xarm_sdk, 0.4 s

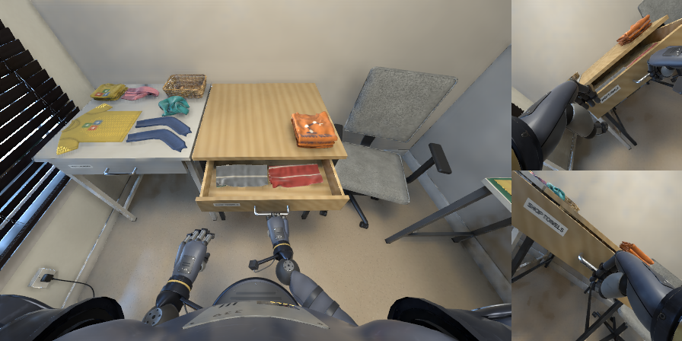R 411 -58 701, 59 7 -81, 80 10 59, 0, tips 15 42 124, 21 52 125, 4 48 124, -12 51 122, -28 53 109. L 282 151 814, 50 -8 -86, -85 14 -50, 42, tips 15 -18 125, 21 -75 125, 4 -75 126, -13 -76 121, -28 -78 109. Base. Head 0 52. Camera 125 0 1408, 62 0 -79, 0 -100 0
right.set_servo_cartesian([410.9, -57.9, 701.0, 143.7, 0.2, 97.0])
right.set_gripper_position(0)
right.move_thumb(15.0, 41.6, 124.2)
right.move_index(21.1, 51.9, 125.4)
right.move_middle(4.0, 47.7, 124.3)
right.move_ring(-12.5, 51.1, 121.8)
right.move_little(-28.1, 53.2, 109.3)
left.set_servo_cartesian([281.9, 150.7, 814.2, -149.8, 0.1, -99.1])
left.set_gripper_position(374)
left.move_thumb(15.2, -18.0, 124.5)
left.move_index(21.2, -75.3, 125.2)
left.move_middle(3.8, -75.3, 125.8)
left.move_ring(-12.7, -75.8, 121.5)
left.move_little(-27.8, -77.6, 108.9)
base.move(0.0, 0.0, 0.0)
head.move(0.1, 52.1)

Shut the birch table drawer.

right.set_servo_cartesian([420.7, -57.9, 701.0, 143.8, 0.2, 97.1])
right.move_thumb(15.1, 45.2, 123.1)
right.move_index(20.8, 48.9, 124.3)
right.move_middle(4.1, 48.8, 124.5)
right.move_ring(-12.5, 51.3, 121.8)
right.move_little(-27.9, 53.9, 109.3)
left.set_servo_cartesian([282.1, 150.6, 814.1, -149.8, 0.1, -99.1])
left.set_gripper_position(379)
left.move_thumb(15.2, -18.1, 124.5)
left.move_index(21.1, -75.4, 125.2)
left.move_middle(3.7, -75.4, 125.8)
left.move_ring(-12.6, -76.0, 121.2)
left.move_little(-27.7, -77.7, 108.9)
base.move(-0.3, 0.0, 0.0)
head.move(0.0, 52.0)
